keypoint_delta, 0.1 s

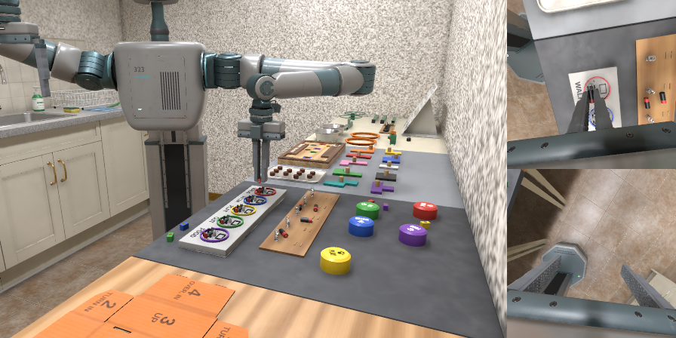R -600 72 975, 0 100 0, -100 0 0, 128. L 21 323 1050, -1 100 0, 92 1 -39, 11. Base. Camera 387, 0 27 96, 100 0 0

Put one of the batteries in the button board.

R500500500500500500500500500 L499510500493500505512501496 B500500500
